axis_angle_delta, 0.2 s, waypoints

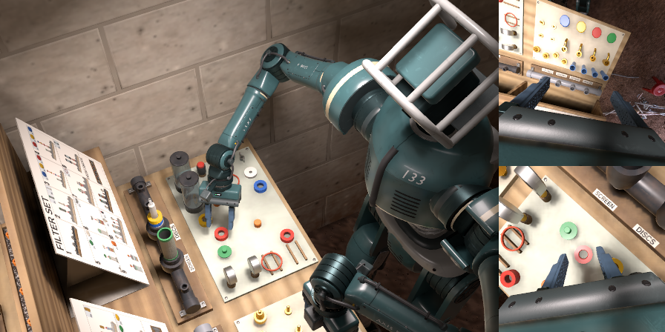R 391 -344 58, 27 33 -91, 78 -63 0, 52. L 406 199 413, 0 0 -100, 0 100 0, 110. Base. Camera 721 586 1530, -27 -57 -78, -88 48 -5

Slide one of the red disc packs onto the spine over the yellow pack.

right position: 0.0 0.0 -0.6; rotation: -0.98 -0.08 -0.18 0.1; gripper: 5.2
left position: 0.0 0.0 0.0
base: 0.0 0.0 0.0
